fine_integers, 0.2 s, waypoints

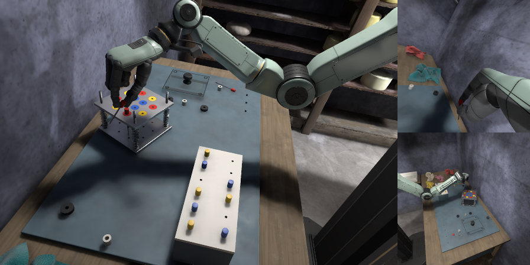R 784 155 1100, 18 30 -94, 68 65 34, 0, tips 17 41 149, 22 67 151, 8 54 76, -14 52 67. Base. Camera 547 664 1493, 5 -75 -66, -98 -17 12
78393,15544,110036,11799,28006,5395,9,1748,4121,14883,2245,6719,15068,790,5362,7624,-1386,5201,6739,0,0,0

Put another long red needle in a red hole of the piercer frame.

77677,12431,111216,14227,27776,5405,0,1877,5093,14588,2379,5715,14745,786,5361,7608,-1384,5205,6731,1,0,0
